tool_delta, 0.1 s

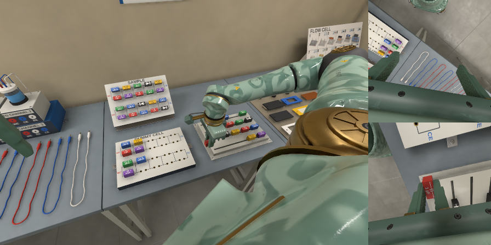R 100 502 379, 1 100 -1, -31 1 95, 16. L -266 181 86, 0 100 0, -72 0 -69, 110. Base. Head -44 46. Camera 595, 0 72 69, 100 0 0

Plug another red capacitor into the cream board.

R551500500500500500484 L500500500500500500500 E501500
